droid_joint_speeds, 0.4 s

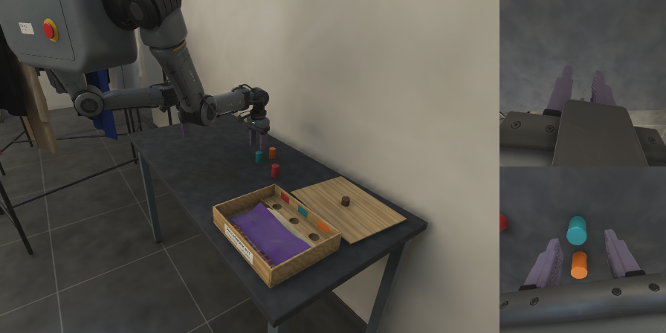R joints 22 -2 0 66 41 -87 -18, 540 -278 844, 1 0 -100, 38 93 0, 56. L joints 13 -3 -39 83 35 -95 -42, 450 39 868, 4 4 -100, -70 -71 -6, 28. Torso joints 555. Base. Camera -553 -801 1402, 78 40 -48, 46 -89 1

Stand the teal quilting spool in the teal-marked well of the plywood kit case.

[0.02, 0.01, 0.02, -0.03, 0.12, -0.01, 0.15, 0.40, 0.00, 0.00, 0.00, 0.00, 0.00, 0.00, 0.00, 0.70, 0.000, 0.000, 0.000, 0.000]
